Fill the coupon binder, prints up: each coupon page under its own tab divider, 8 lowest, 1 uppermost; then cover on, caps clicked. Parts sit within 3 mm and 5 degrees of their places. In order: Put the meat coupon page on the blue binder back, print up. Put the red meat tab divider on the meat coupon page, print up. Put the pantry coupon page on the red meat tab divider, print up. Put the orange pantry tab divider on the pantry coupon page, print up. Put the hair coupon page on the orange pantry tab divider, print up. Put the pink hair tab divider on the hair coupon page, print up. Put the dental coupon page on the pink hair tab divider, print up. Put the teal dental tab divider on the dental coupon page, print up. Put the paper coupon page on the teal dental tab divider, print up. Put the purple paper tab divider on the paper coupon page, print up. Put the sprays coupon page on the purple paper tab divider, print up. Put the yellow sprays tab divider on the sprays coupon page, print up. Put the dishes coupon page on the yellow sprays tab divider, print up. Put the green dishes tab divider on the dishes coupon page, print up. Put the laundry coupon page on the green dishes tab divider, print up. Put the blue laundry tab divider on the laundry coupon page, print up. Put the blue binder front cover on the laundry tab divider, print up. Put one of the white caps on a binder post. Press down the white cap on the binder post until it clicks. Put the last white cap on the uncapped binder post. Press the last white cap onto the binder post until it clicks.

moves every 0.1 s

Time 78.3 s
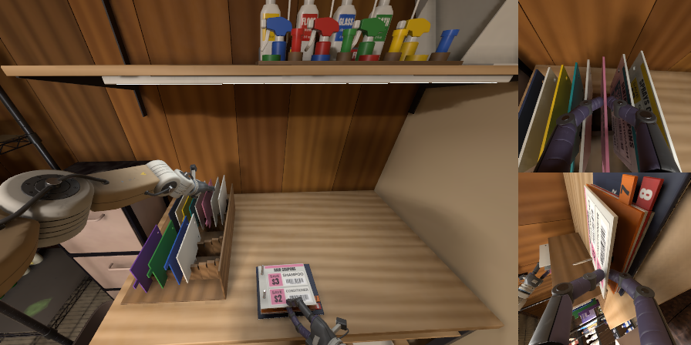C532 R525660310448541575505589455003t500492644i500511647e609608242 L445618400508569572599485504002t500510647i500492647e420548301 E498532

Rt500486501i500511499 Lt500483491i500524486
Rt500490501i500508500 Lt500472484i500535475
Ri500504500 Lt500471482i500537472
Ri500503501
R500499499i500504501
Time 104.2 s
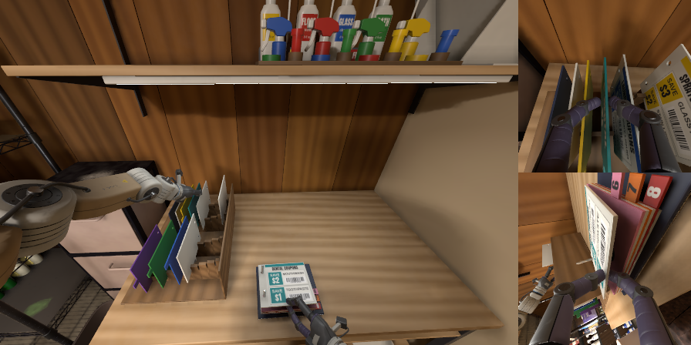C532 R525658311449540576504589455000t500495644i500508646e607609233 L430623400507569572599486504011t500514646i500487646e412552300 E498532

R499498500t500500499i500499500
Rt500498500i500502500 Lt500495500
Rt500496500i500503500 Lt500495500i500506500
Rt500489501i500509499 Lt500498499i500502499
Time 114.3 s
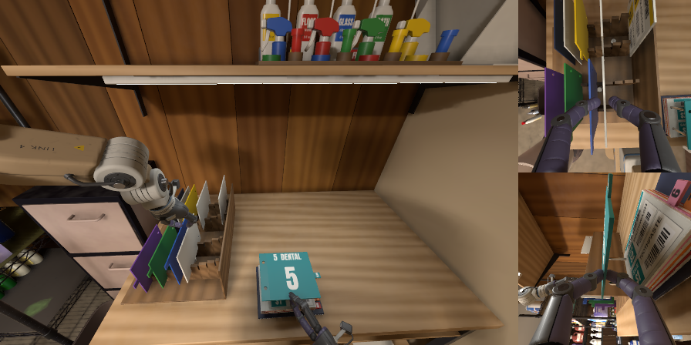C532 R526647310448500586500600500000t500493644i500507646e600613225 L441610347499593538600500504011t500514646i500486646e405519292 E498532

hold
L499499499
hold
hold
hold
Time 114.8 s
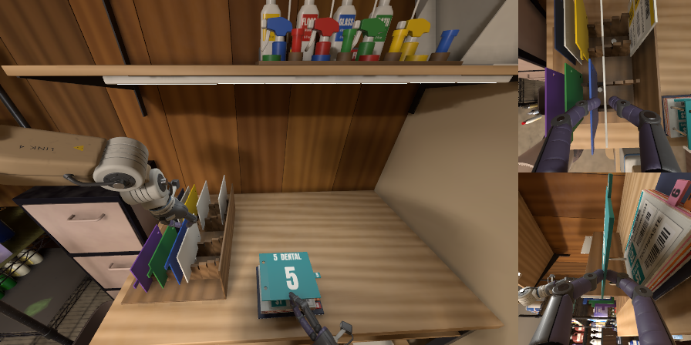C532 R526647310448500586500600500000t500493644i500507646e600613225 L441610347499593538600500504011t500514646i500486646e405519292 E498532

R499502499499500498500 L500507498
R498506499498500497500 L500515498
R498509499497500498500 L500518498e500516506
R499511499497500499500 L500516498e499518506
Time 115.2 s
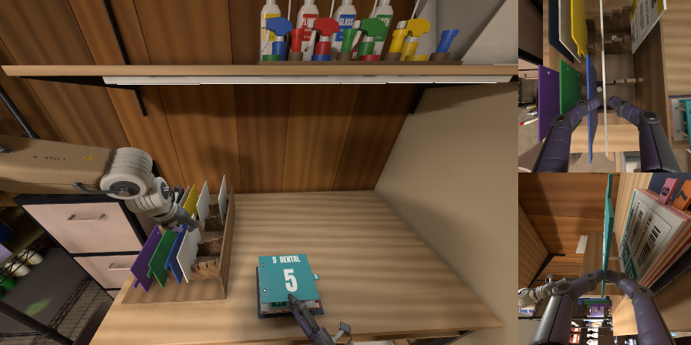C532 R526651310448505586503600496000t500493644i500507646e600613226 L441617347499593538600500504011t500514646i500486646e405523293 E498532

R500511500496500500500 L500513498e498517505
R500511500493500500500 L500510499e499514504
R500508500491500500500 L500506499e499509502
R500504500489500499500
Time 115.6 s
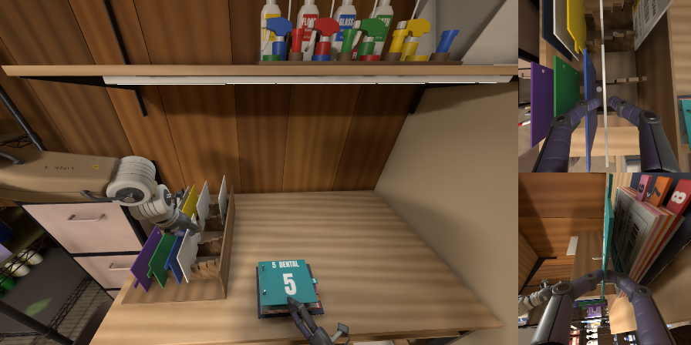C532 R526655310448514585503599486000t500493644i500507646e600613226 L441621347499593538600500504011t500514646i500486646e404528294 E498532

R501502501485500499500
R501501501482500499500
R500500500481500499500
R499499499483500499500
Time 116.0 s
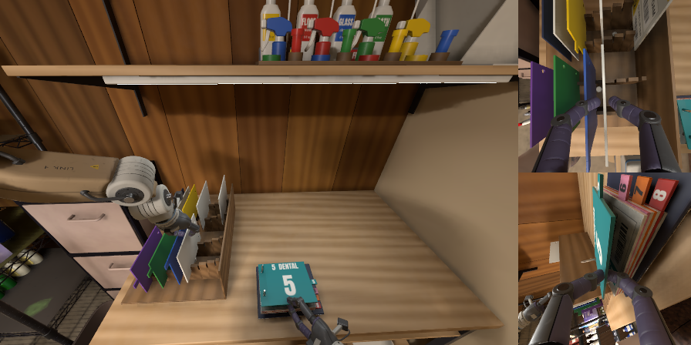C532 R526657310449536578504592461000t500494644i500507646e605611228 L441621347499593538600500504011t500514646i500486646e404528295 E498532

R500499499489500499500
Rt500524486i500461471
hold
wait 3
R499499500
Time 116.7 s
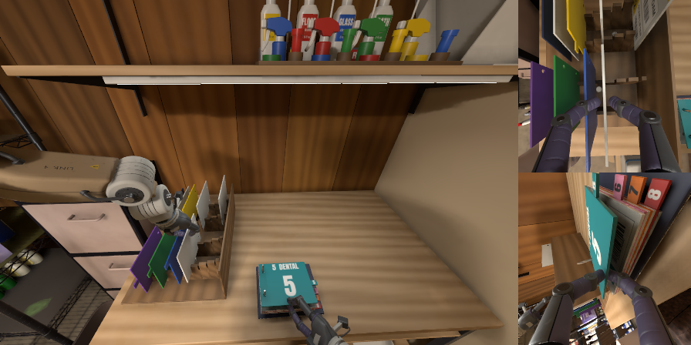C532 R526657310449541576505589455000t500494644i500507646e607610229 L441621347499593538600500504011t500514646i500486646e404528294 E498532

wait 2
Rt500518490i500468479 Lt500494500i500504501
Rt500506497i500488495
Rt500499500i500501500 Lt500494500i500504500
Rt500497500i500503500 Lt500494500i500506500
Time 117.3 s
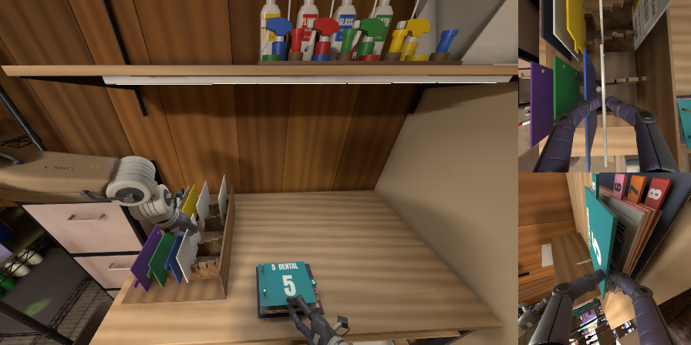C532 R526657311449541576505589455000t500493644i500509647e606610230 L441621347499593538600500504003t500509646i500489647e404528295 E498532

Rt500495500i500504500 Li500506500
Rt500487501i500511499 Lt500494497i500509496
Rt500487501i500511499 Lt500484490i500525485
Rt500492502i500508500 Lt500475483i500537473
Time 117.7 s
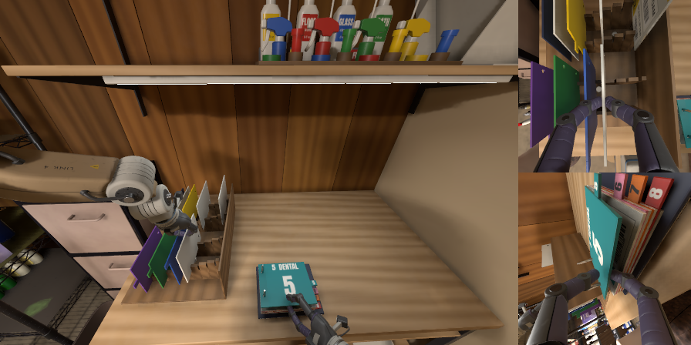C532 R525657311449541576505589455017t500482645i500515646e606610230 L441621347499593538600500504000t500507646i500491647e404528294 E498532

Rt500498501i500507501 Lt500473482i500539471
Li500539472
Ri500507502
R500499500
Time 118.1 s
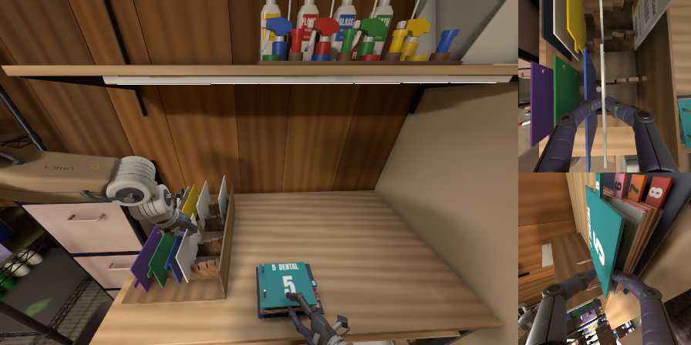C532 R525657311449541576505589455021t500480646i500517645e607610230 L441621347499593538600500504000t500506645i500492646e404528295 E498532

R502498497i500507502
R515496484i500507502
R527492472499499502500i500506502 L500497499
R521481480494498512500i500501500 L501488498
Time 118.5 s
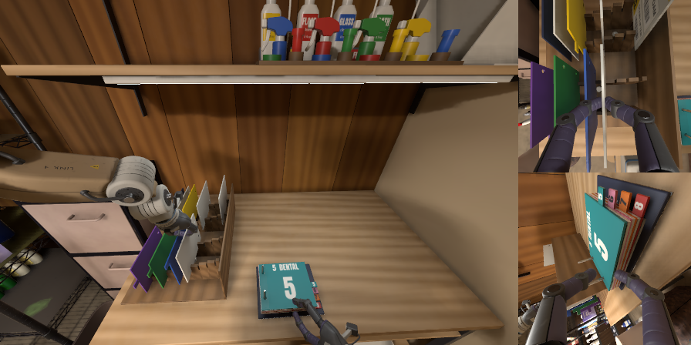C532 R531655305449541575504589454028t500480646i500524647e613606226 L441621347499593538600500504000t500506645i500492646e404528294 E498532

R507471496488497522500i500497499 L501476498
R499465506484496529500i500496499 L499463499501503497500
R497463508482496531500 L499455499503506492500
R497462506482495532500 L498457498506511484500
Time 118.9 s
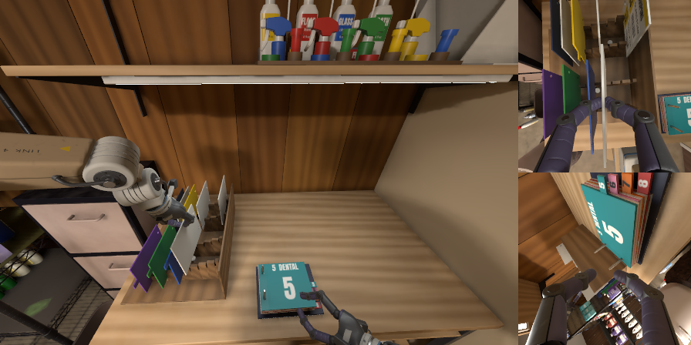C532 R532642305431533564475573436025t500480646i500521647e624596232 L441607347505592540600495500000t500505645i500492646e398521289 E498532

R497462505482495532500 L498463497509515476500
R496463506482495532500 L497467497511518473500
R496463507482495532500 L498468498511518473500
R497463507482495532500 L500469499511518472500
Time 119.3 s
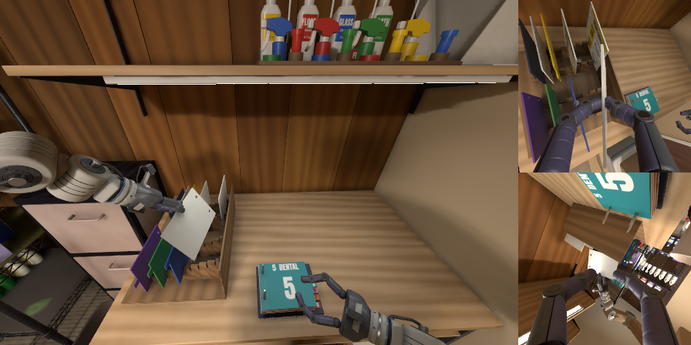C532 R531627308417515554455540420025t500480646i500520647e629592237 L442593346542579545591465477000t500505645i500492646e375528272 E498532

R498464507482496532500 L503472499512519472500
R498463506482496532500 L509477497512519471500
R497463505482496532500 L516485494512519471500
R496464505482496532500 L525495491512518472500
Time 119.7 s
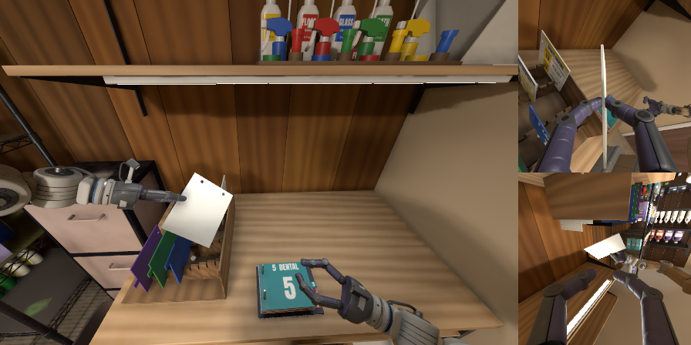C532 R529609311414484548454489412025t500480646i500520647e625595237 L448581345583541537555438444000t500505645i500492646e368540265 E498532

R495464507483496531500 L533503489512518472500
R489464510485496528500 L540507488511518472500
R482467514488497522500 L542509487511518472500
R480475514493498513500 L543510486511518472500
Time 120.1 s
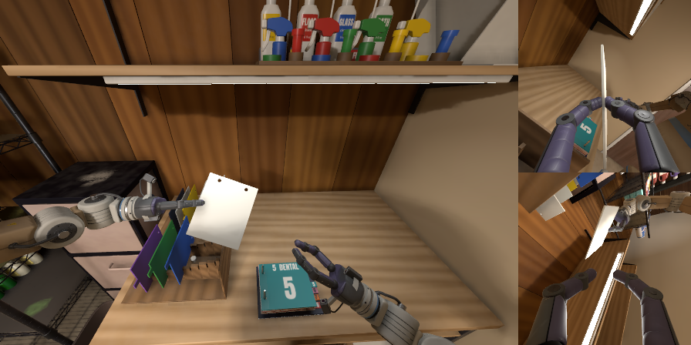C532 R526595315421463549469456416025t500480646i500520647e616604238 L461582341598505519518435426000t500505645i500492646e376559275 E498532

R483484510 L542510486511517473500
R491492504499500501500 L535509488509514478500
L524506491506509485500
L513502494503505492500
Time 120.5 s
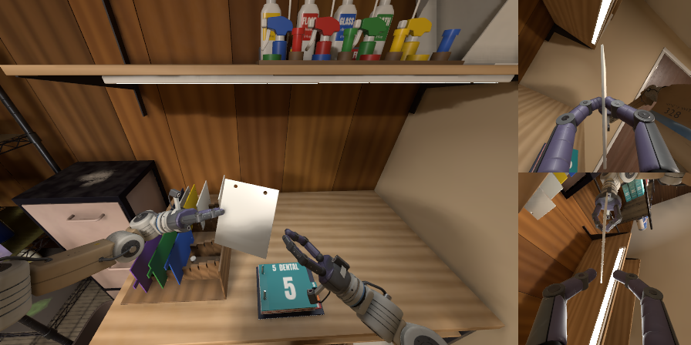C532 R520589319424459550473449418025t500480646i500520647e611607240 L477585335595469493476448418000t500505645i500492646e396581282 E498532

hold
L501499498500500499500
L500499499
R499499500t500505500i500495500e501499505
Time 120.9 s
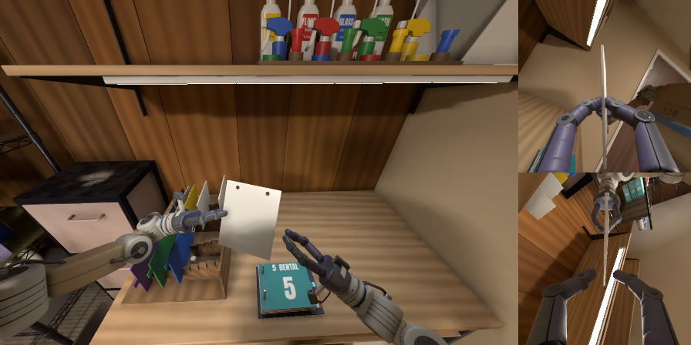C532 R520589319423459550473450418025t500480646i500520647e612607240 L478585335594466491474449418000t500505645i500492646e398583283 E498532

R495499500501502500500
R490497500501503499500t500505500i500495500
R485493504501502499500t500505500i500495500
R482490509t500505500i500495500
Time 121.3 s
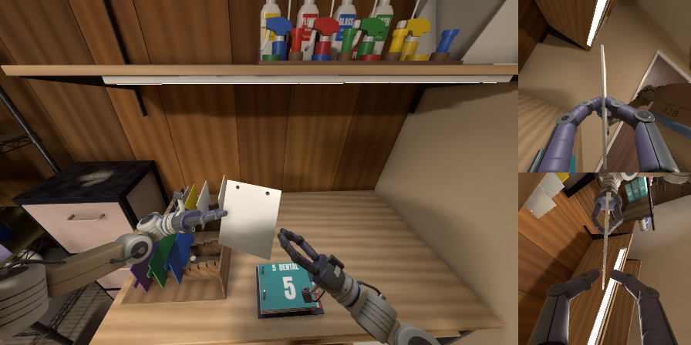C532 R516588320425459552471451418014t500485646i500515647e609608242 L478585335594466491474449418000t500505645i500492646e398583283 E498532

R485491509t500505500i500495500
R491493506t500505500i500495500
R496496502t500505500i500495500
Rt500505500i500495500
